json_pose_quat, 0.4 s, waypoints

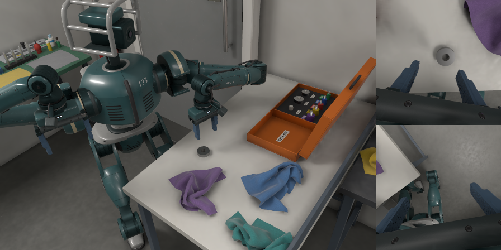R 300 -240 290, 0 0 -100, 0 -100 0, 110. L 279 220 101, 0 1 -100, 11 -99 -1, 67. Base. Camera 1107 -211 879, -72 31 -62, 46 88 -9
{"right": {"position": [0.300, -0.240, 0.290], "rotation": [0.002, -1.000, 0.000, -0.002], "gripper": 0.110}, "left": {"position": [0.279, 0.220, 0.101], "rotation": [0.004, -0.999, -0.053, 0.001], "gripper": 0.067}, "base": [0.000, 0.000, 0.000]}

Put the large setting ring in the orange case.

{"right": {"position": [0.300, -0.240, 0.291]}, "left": {"position": [0.279, 0.203, 0.101], "rotation": [0.002, -0.999, -0.040, 0.005]}, "base": [0.000, 0.000, 0.001]}
